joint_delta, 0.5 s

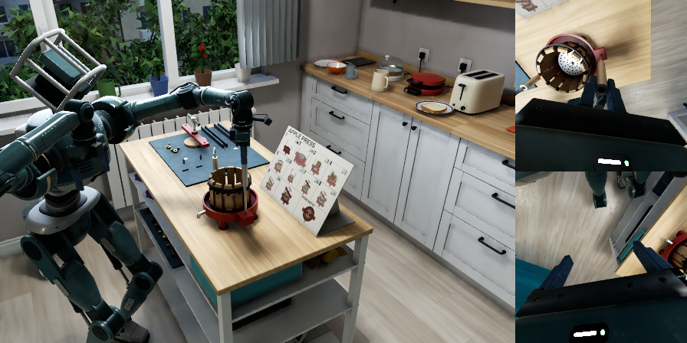R joints 127 48 -82 131 -47 99 -92, 249 -151 360, -1 0 -100, -1 100 0, 110. L joints 108 22 -97 52 -77 99 51, 597 192 311, 1 0 -100, 34 -94 1, 20. Torso joints 379. Base. Camera 1099 -1024 1000, -30 82 -49, 94 34 -1

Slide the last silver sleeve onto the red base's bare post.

L432533484571473419531481 B500500500
